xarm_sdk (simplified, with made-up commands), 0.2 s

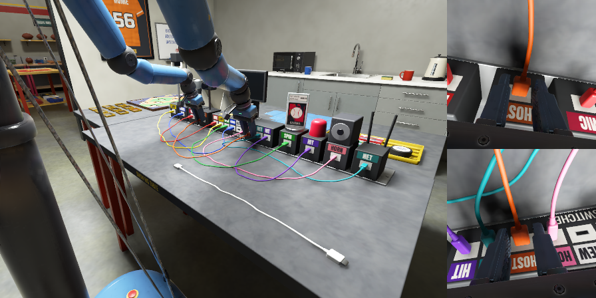R 633 -1 61, 37 0 -93, -1 100 0, 30. L 630 320 62, 36 0 -93, -1 100 -1, 30. Base. Camera -102 -586 377, 65 66 -39, 71 -71 -1
right.set_servo_cartesian([633.4, -0.6, 61.4, -179.8, 21.5, -179.4])
right.set_gripper_position(271)
left.set_servo_cartesian([630.0, 320.4, 62.5, -179.6, 20.8, -179.5])
left.set_gripper_position(271)
base.move(0.0, 0.0, 0.0)

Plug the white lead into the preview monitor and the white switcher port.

right.set_servo_cartesian([633.7, -0.5, 63.0, -179.9, 21.4, -179.5])
left.set_servo_cartesian([630.9, 319.6, 64.0, -179.7, 20.8, -179.5])
